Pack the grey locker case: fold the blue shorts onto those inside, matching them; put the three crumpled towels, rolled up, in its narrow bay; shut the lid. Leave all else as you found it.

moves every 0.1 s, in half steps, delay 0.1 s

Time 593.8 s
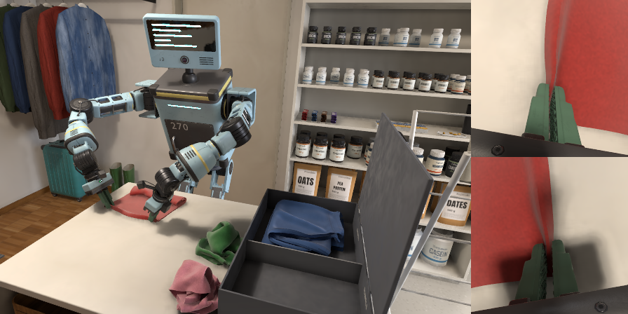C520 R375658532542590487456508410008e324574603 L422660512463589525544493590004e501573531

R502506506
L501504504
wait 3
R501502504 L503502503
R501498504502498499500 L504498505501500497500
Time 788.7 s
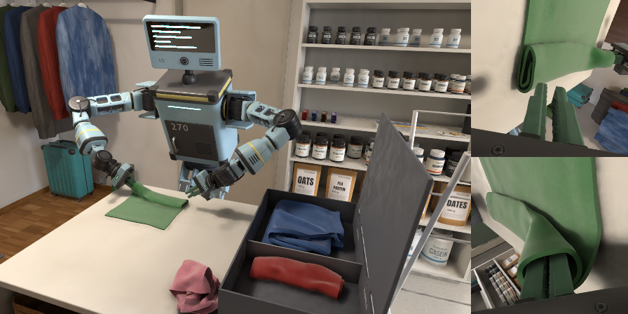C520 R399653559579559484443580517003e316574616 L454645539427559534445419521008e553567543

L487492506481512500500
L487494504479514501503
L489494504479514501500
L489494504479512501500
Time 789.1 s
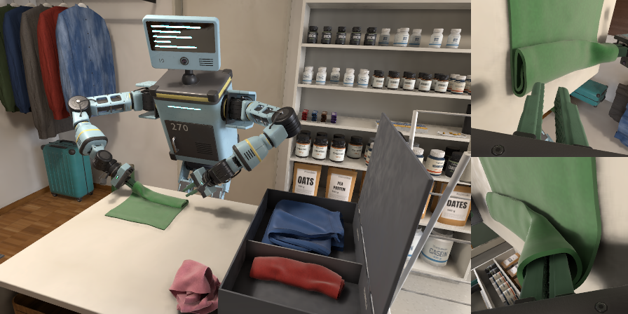C520 R399653559579559484443580517003e316574616 L451644540429563532448423537013e551564542

L487494506477514501500
L487496506477514501504
L487498504477514501500
L487498504475514500503
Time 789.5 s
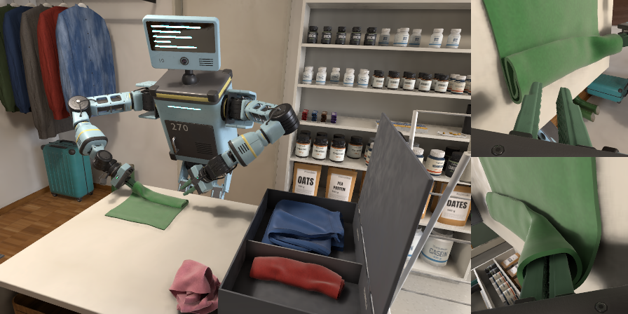C520 R399653559579559484443580517003e316574615 L449643541432567528454430555017e548561541

L487498504475516500500
L487500504475518502500
L487502504477520501500
L487500506477524501500
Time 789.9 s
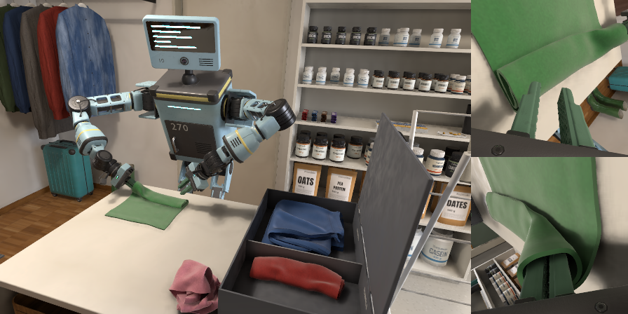C520 R399653559579559484443580517003e316574615 L446642542434571523462442572020e543556539

L488502508480524502500
L486504509480524502503
L485504507480526502500
L487502506480526502500
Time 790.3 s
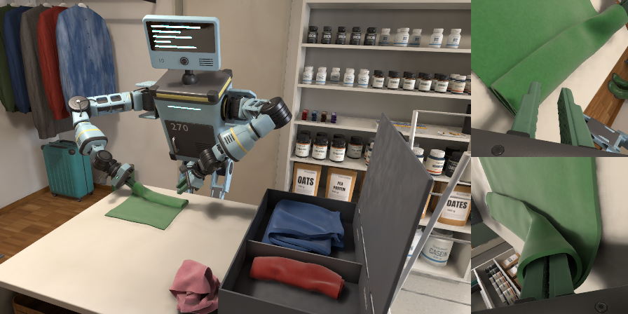C520 R399653559579559484443580517003e316574615 L443643544437574523478454586023e539554537

L490504508480524502500
L488506508480524502500
L487506506481524500500
L489506506481524500500
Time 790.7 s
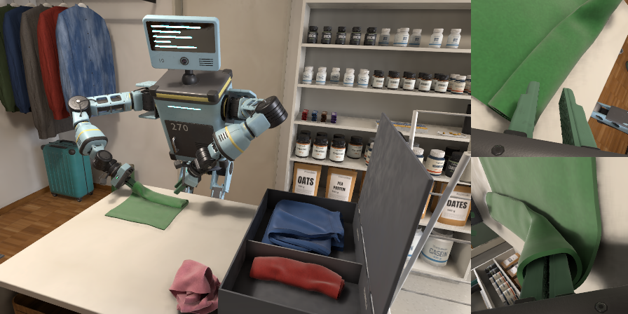C520 R399653559579559484443580517003e316574615 L440644545440576523496468595023e534554536

L491506505482524502500
L491508505482522502500
L490508503482520502500
L489508506484520501503
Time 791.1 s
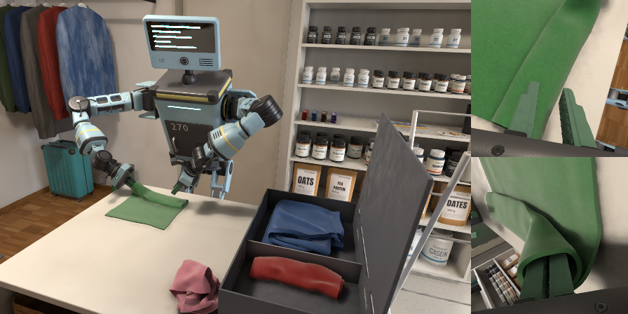C520 R399653559579559484443580517003e316574615 L438645546443579523514482597023e529552535

L491510505484520501500
L492510502484520501500e472492497
L492510502486518502500e476492497
L492514502490514501500e478496497
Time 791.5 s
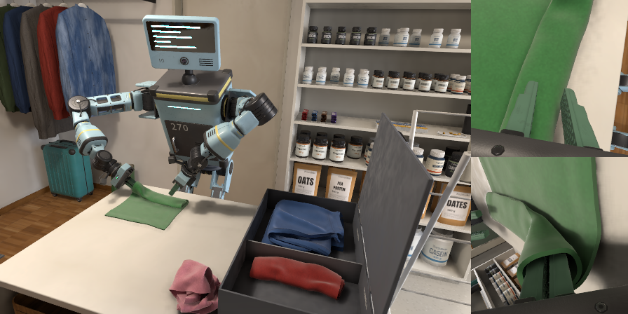C520 R399653559579559484443580517003e316574615 L436647547445581521529495596026e524551534

L492524502494506500500e477508495
L494530500e479510494
L498520501500500500500e484508497
hold
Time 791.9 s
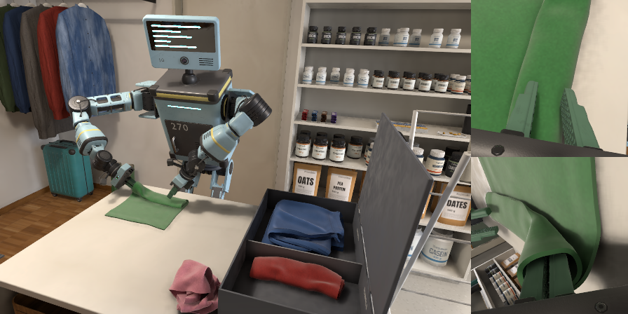C520 R399653559579559484443580517003e316574615 L434652548446582520535500594026e518552533

L500500500
hold
hold
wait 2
L499504498
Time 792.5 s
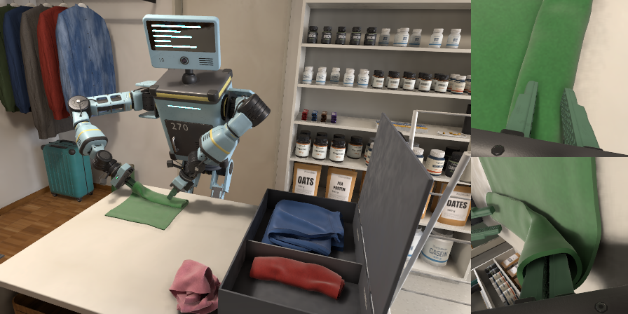C520 R399653559579559484443580517003e316574616 L434653548446582520535500594026e518552533

L499506498
L500508500
L500508500
L500508500500500500497
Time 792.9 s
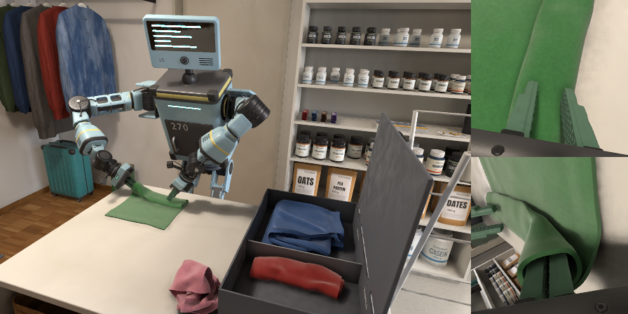C520 R399653559579559484443580517003e316574616 L434654548446582520535500594026e518553533

L500508500
L500510500
L500508500
L500508500
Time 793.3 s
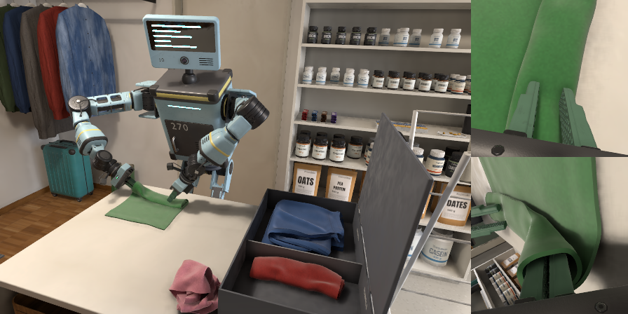C520 R399653559579559484443580517003e316574616 L434656548446582520535500594023e517554532

L500508500
L500500500
L500496500500500500503
hold
